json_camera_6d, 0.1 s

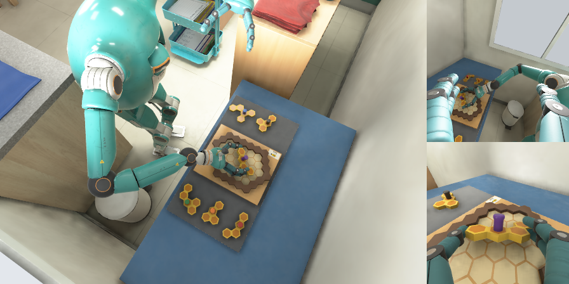R 118 71 1002, 90 6 43, 15 88 -45, 94, tips 0 -58 145, 12 49 147, -12 56 146. L 43 -319 728, -34 94 -6, -94 -34 -7, 126, tips 0 75 145, 12 -74 147, -12 -74 147. Base. Camera 1017, 0 -37 -93
{"right": {"position": [0.118, 0.071, 1.002], "rotation": [0.407, -0.468, -0.785, 0.152, 0.882, -0.447], "gripper": 0.094, "thumb": [0.000, -0.058, 0.145], "index": [0.012, 0.049, 0.147], "middle": [-0.012, 0.056, 0.146]}, "left": {"position": [0.043, -0.319, 0.728], "rotation": [0.083, -0.035, -0.996, -0.937, -0.342, -0.066], "gripper": 0.126, "thumb": [0.000, 0.075, 0.145], "index": [0.012, -0.074, 0.147], "middle": [-0.012, -0.074, 0.147]}, "base": [0.000, 0.000, 0.000]}

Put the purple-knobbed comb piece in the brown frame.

{"right": {"position": [0.116, 0.072, 1.006], "rotation": [0.418, -0.470, -0.778, 0.153, 0.880, -0.449], "gripper": 0.079, "thumb": [0.000, -0.054, 0.146], "index": [0.012, 0.050, 0.147], "middle": [-0.012, 0.051, 0.147]}, "left": {"position": [0.042, -0.319, 0.727], "rotation": [0.083, -0.035, -0.996, -0.937, -0.342, -0.066], "gripper": 0.126, "thumb": [0.000, 0.075, 0.145], "index": [0.012, -0.074, 0.147], "middle": [-0.012, -0.074, 0.147]}, "base": [0.000, 0.000, 0.000]}
